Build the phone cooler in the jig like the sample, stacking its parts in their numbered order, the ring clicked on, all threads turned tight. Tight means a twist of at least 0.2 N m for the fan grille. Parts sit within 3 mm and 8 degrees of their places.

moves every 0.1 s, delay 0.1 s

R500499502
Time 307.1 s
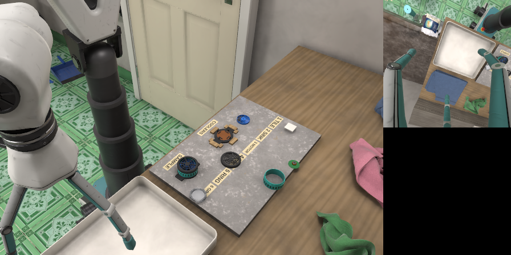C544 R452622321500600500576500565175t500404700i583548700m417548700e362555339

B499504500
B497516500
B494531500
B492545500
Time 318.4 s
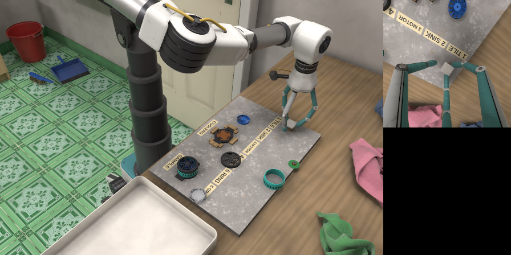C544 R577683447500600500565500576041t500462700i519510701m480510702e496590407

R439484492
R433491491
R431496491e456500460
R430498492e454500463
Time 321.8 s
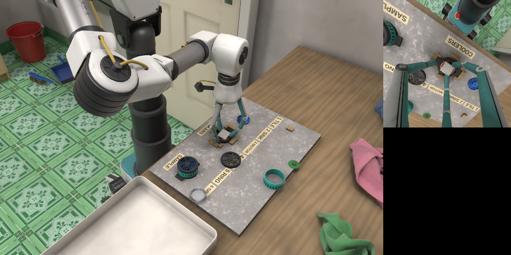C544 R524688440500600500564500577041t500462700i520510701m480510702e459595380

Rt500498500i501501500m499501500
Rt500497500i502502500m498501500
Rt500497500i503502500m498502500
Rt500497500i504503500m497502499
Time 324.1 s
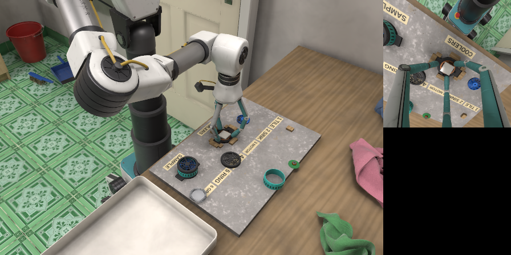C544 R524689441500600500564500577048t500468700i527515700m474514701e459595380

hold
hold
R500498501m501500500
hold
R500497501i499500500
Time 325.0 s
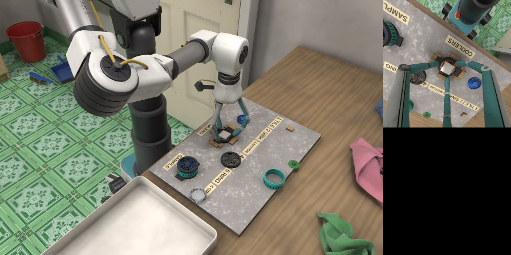C544 R524688440500600500564500577051t500468700i527516700m473516699e459595380

R500497502499497500500
R500497501499492500500
R500497501500486500500
R500497501500481500500
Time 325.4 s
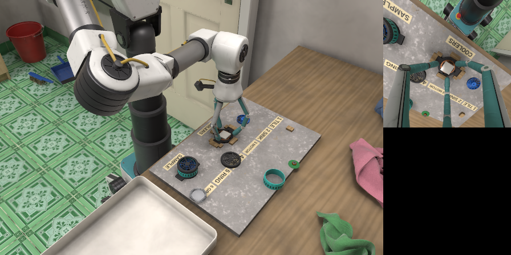C544 R524687440500600500558500582051t500468700i527516700m473516699e459594380

R500497501500478500500
R500498501500475500500
R500499501500474500500e506486497
R500500501500474500500
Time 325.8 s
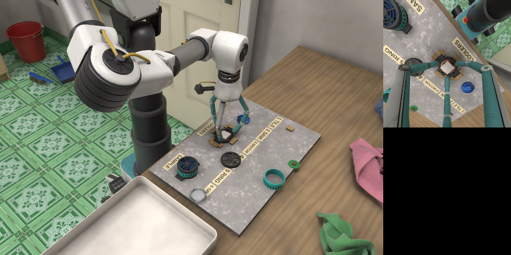C544 R524687440500600500535500594051t500468700i527516700m473516699e461590379

R501500501500474500500
R500501501500475500500
R501501501500476500500
R500502501500479500500
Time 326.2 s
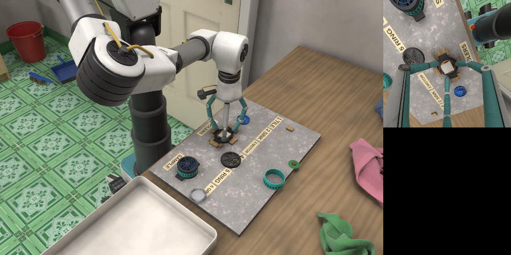C544 R524687440500600500510500600051t500468700i527516700m473516699e463587378

R500501502499485500500
R500501502499491500500
hold
R500501501
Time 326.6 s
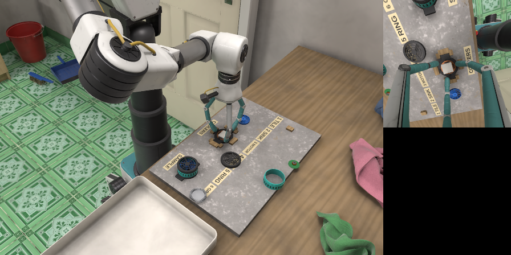C544 R524688440500600500493500600051t500468700i527516700m473516699e464586378

R500501501
R500501501
R500501501
R500501501
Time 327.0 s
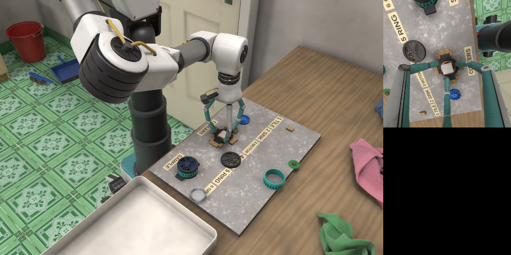C544 R524688440500600500493500600051t500468700i527516700m473516699e464586378

R500501501
hold
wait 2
Rt500503500i497498500m502499500
Rt500506500i495497500m504497500
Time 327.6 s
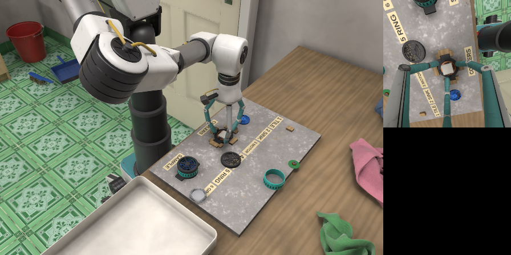C544 R524689440500600500493500600051t500468700i527516700m473516699e464586379

hold
Rt500506500i495497500m504498500
Rm504498500
Rt500504499i495497499m505497499
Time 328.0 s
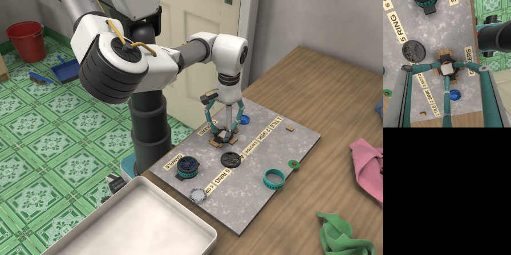C544 R524689440500600500493500600039t500475700i522513700m477513699e464586379

Rt500505499i494496499m506497499
Rt500500499i501500500m500500501
Rt500498500
Rt500497501i502501500m498501501
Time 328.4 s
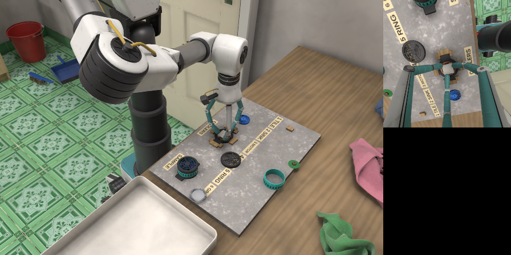C544 R524689440500600500493500600030t500479699i519511699m482511699e464586379

hold
hold
Rt500495500i505503500m495503500
Rt500493500i506504500m493504500
hold
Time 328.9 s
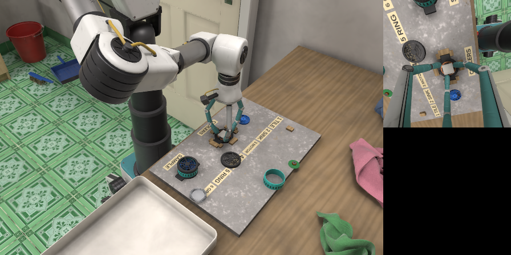C544 R524689440500600500493500600039t500474700i523513700m478513700e464586379

hold
hold
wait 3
R500490501t500495500i505502500m496502500
R499480499t500494500i505503500m495503500
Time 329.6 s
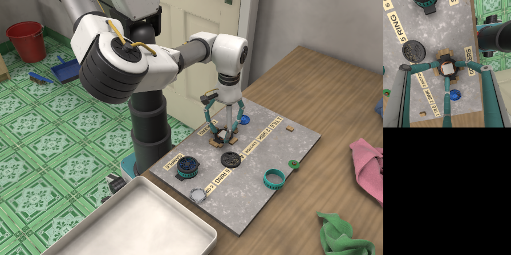C544 R524688440500600500493500600050t500468700i527516700m473516700e464586378

R496469490
R491465478
R485471461
R480481447
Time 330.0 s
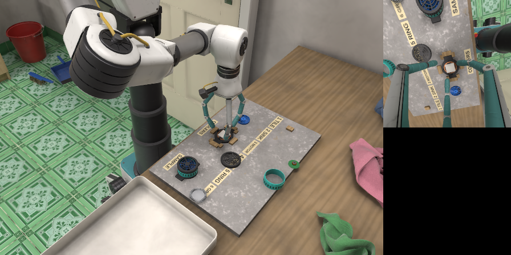C544 R522678434501600500493501600059t500464700i531518700m469518700e459579374

R476491438e448476477
R475496434
R475498433
R475498433
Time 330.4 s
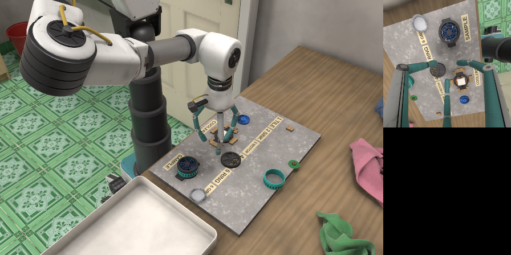C544 R514676413500600500493500600059t500464700i531518700m469518700e441572367

R475499433
R476502434
R479509442
R482517454
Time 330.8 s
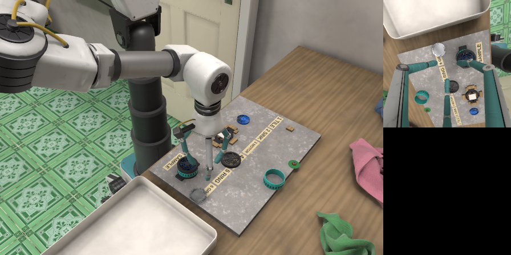C544 R506677392500600500493500600059t500464700i531518700m469518700e426568365

R488522471
R494522485e496507501
R498515495
hold
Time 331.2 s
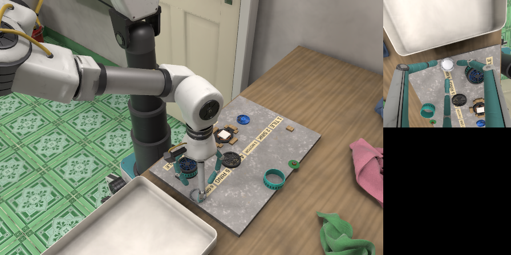C544 R503684384500600500493500600059t500464700i531518700m469518700e423570365

R500502501
hold
hold
hold
R499506503
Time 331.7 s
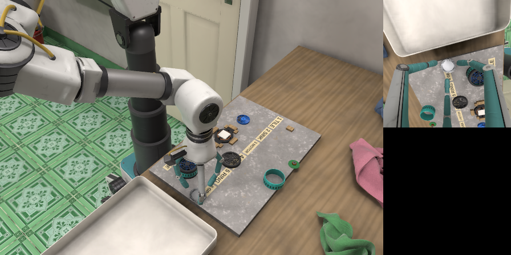C544 R503685384500600500493500600059t500464700i531518700m469518700e423570365

R499512504
R499515504
R500513502500500500500
R500508502
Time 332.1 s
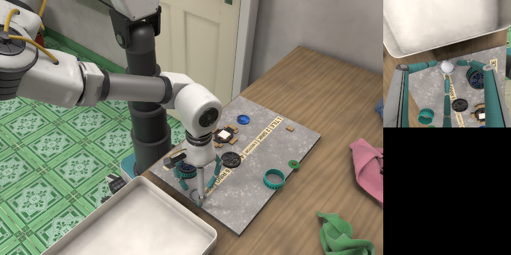C544 R502689384500600500493500600059t500464700i531518700m469518700e424572365

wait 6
R500498501
hold
hold
Rt500505500i496497500m505497500
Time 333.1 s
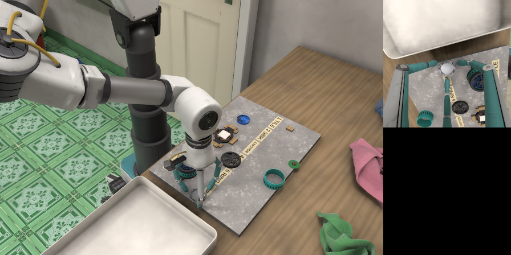C544 R502690384500600500493500600059t500464700i531518700m469518700e424574366

hold
Rt500506500i496497500m505497500
Rt500506500i495498500m505497500
Rt500506500i495498500m505497500
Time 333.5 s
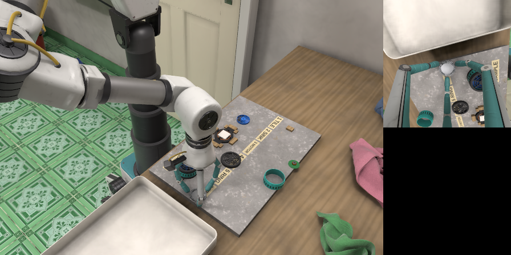C544 R502690384500600500493500600046t500471700i526515700m475515700e424573366

Rt500506500i495498500m505497500
Rt500503499i497498499m504497499
Rt500507498i491494497m509494497
Rt500509497i489493496m512493496
hold
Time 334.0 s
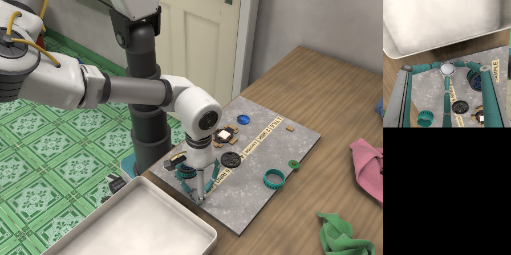C544 R502690384500600500493500600041t500474700i524514699m477513700e424573366

hold
Rt500508498
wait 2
R500492502
R501485502
R502473505
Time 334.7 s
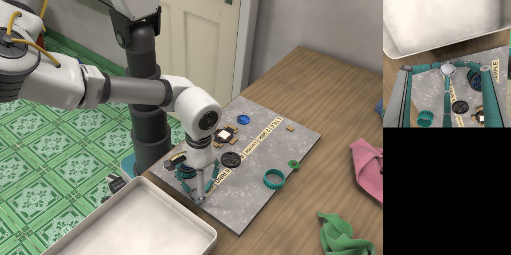C544 R502690385500600500493500600041t500474699i524514699m477514700e424573366

R504466511
R509465526
R515470541e517490499
R519480554e529497501
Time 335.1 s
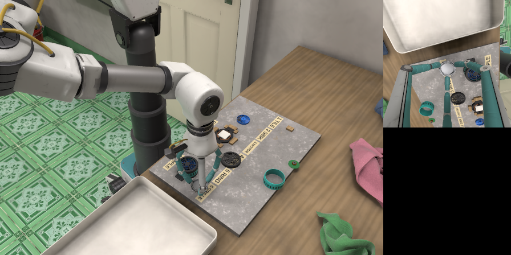C544 R504681387500600500493500600041t500474699i524514699m477514700e424569365

R522489560
R522496563
R523498564
R523499564
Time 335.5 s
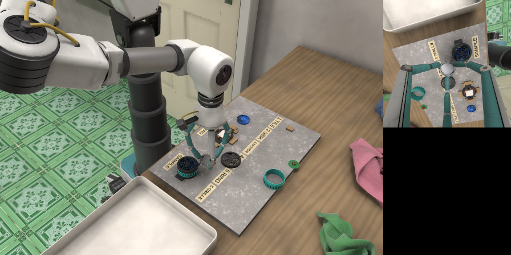C544 R511676408500600500493500600041t500474699i524514699m477514700e439571367

R523499564
R523501565e549514518
R522503563
R519511554
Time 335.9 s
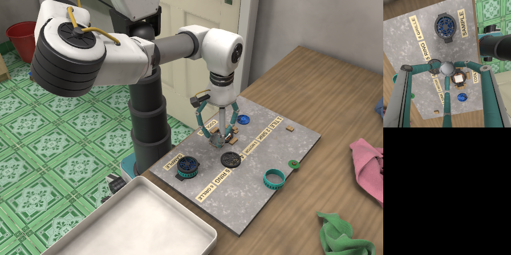C544 R519676428500600499493501600041t500474699i524514699m477514700e456576372

R515519543
R509522526
R504521514
R502514505
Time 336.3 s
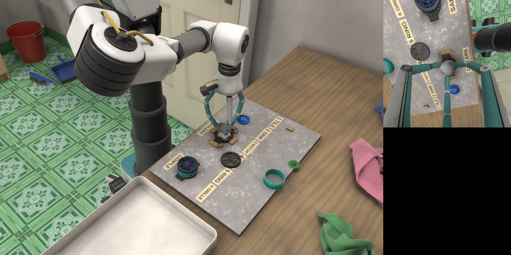C544 R524682441500600500493500600041t500474699i524514699m477514700e465583378

hold
hold
hold
hold
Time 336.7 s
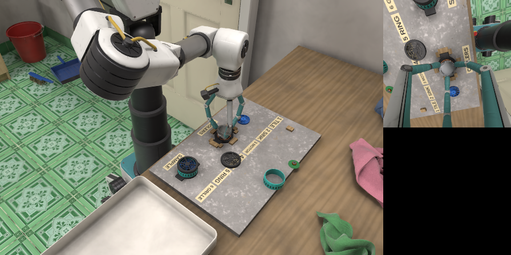C544 R524685441500600500493500600041t500474699i524514699m477514700e465584378

hold
R500501501
R500502501
R500504501
R500506502
R500507502
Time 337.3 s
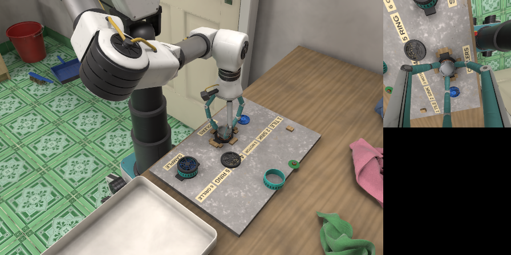C544 R524686441500600500493500600041t500474699i524514699m477514700e465584378

R500506502
R499504501
hold
R500500501
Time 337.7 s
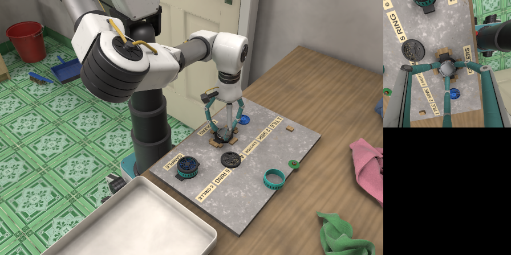C544 R524688441500600500493500600041t500474699i524514699m477514700e465586379

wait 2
Rt500505499i493495499m508496498
Rt500502500i498498500m502499500
Rt500499500i501500500m499500500
Rt500499500i501501500m499501500
Rt500498500i501501500m498501500
Rt500498500i502501500m498501500
Rt500494500i505503500m494503500
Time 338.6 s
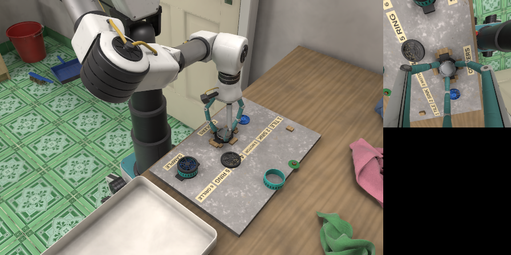C544 R524688441500600500493500600046t500472700i526515700m475515700e465586379

Rt500493500i505503500m494503500
Ri503502500
hold
hold
R500497501
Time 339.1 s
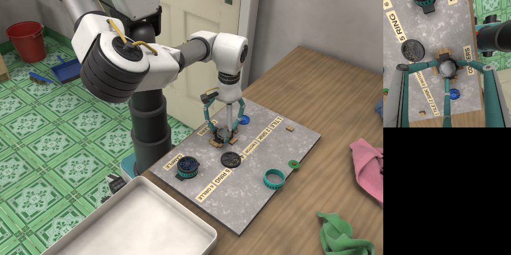C544 R524688441500600500493500600059t500464700i531518699m469518700e465586379

R500493501
R500485501
R501477501
R505472499
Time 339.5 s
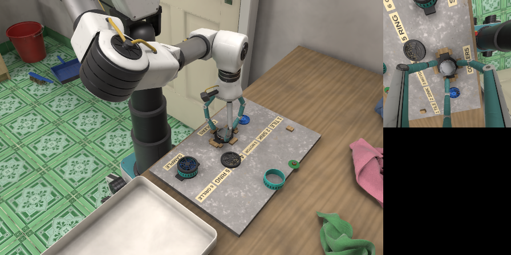C544 R524686441500600500493500600059t500464700i531518699m469518700e465585378

R513472494
R528478485
R543485476
R556491470
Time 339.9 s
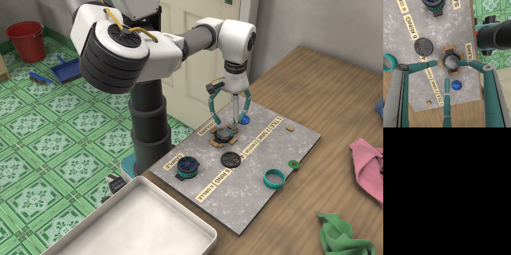C544 R531677437500600500493500600059t500464700i531518699m469518700e467579378

R561495466e523490511
R564497465e527492515
R565498464e529494518
R565499464e529498521
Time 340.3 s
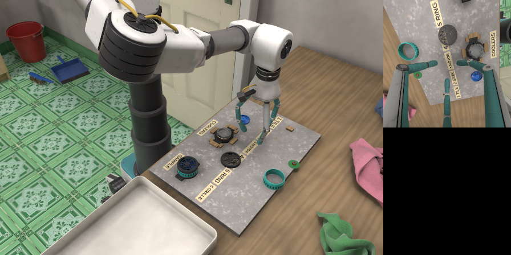C544 R549676426500600500493500600059t500464700i531518699m469518700e473576381

R562502465e531502525
R554509469e530508527
R543517476e525513527
R527521485e517515521
